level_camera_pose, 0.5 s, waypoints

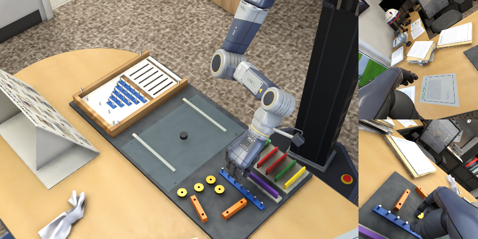R 132 1107 739, -6 100 -5, -76 -8 -65, 4, tips 15 33 125, 15 60 126, 6 44 74, -10 40 66, -22 39 60. L 497 777 638, 0 100 0, 58 0 82, 96, tips 15 12 123, 21 -106 124, 4 -106 125, -13 -107 122, -28 -104 102. Base. Camera 1189, -3 76 65, 100 4 0
R533777435494600495424492435004t500500500i500500500m500500500r500500500l500500500 L624694409500600500558500582096t500500500i500500500m500500500r500500500l500500500 B500500500

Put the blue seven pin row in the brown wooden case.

R533785435493600494424491435004r500501499
